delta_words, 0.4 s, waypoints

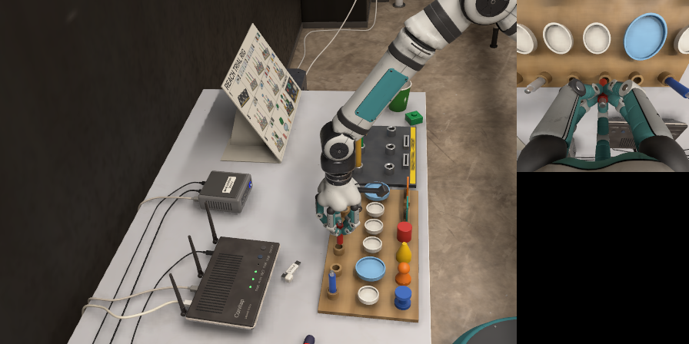R 93 994 1058, 0 100 0, -91 0 -41, 10, tips 0 -13 145, 12 -4 145, 8 11 145, -8 11 146, -13 -4 145. Base. Camera 1087, -6 61 79, 99 10 0

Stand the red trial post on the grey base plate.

R right 40 up 20 away 60 tipaway 0 close 10t500510494i486505491m491488491r510487490l514505491 B500500501
